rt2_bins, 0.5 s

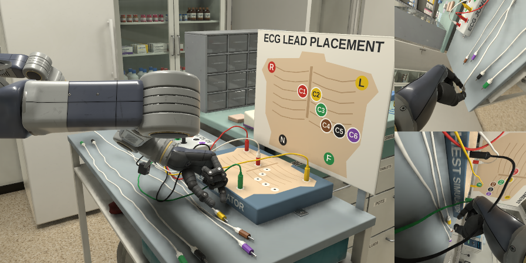R 496 -258 39, 4 -82 -57, 100 1 5, 5, tips 15 32 124, 15 61 126, 7 43 74, -10 40 66, -21 39 60. L 362 377 80, 2 42 -91, -100 8 1, 1, tips 14 -35 124, 16 -58 125, 7 -44 68, -10 -41 60, -22 -40 54. Base. Camera 108 -844 422, 48 82 -31, 86 -51 -1

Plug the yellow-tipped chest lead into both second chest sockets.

0 128 128 128 128 128 128 241 128 128 128 128 128 128 128 128 128 128 128 128 128 128 128 128 128 128 128 128 128 255 128 128 128 128 128 128 128 128 128 128 128 128 128 128 128 128 128 128
